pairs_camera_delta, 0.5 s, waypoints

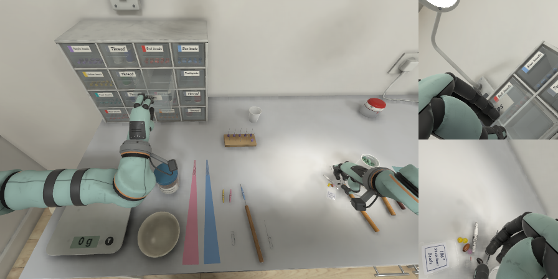R 389 130 519, 17 63 76, -8 -76 64, 7, tips 14 25 91, 15 53 91, 5 37 63. L -152 -86 453, -4 -55 83, 0 83 55, 9, tips 13 -29 104, 16 -50 105, 4 -51 105. Camera 482, 1 -65 -76

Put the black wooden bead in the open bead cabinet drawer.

R: position x=+0 y=+5 z=+6 rotation rx=+0.1 ry=+0.0 rz=+0.0 grip=+1 thumb thumb_x=+0 thumb_y=+0 thumb_z=+0 index index_x=+0 index_y=+1 index_z=+0 middle middle_x=+0 middle_y=+0 middle_z=+0 | L: position x=+2 y=+30 z=-26 rotation rx=+0.4 ry=-0.1 rz=+0.7 grip=+9 thumb thumb_x=+0 thumb_y=+3 thumb_z=+0 index index_x=+1 index_y=-6 index_z=+0 middle middle_x=-1 middle_y=-4 middle_z=+0
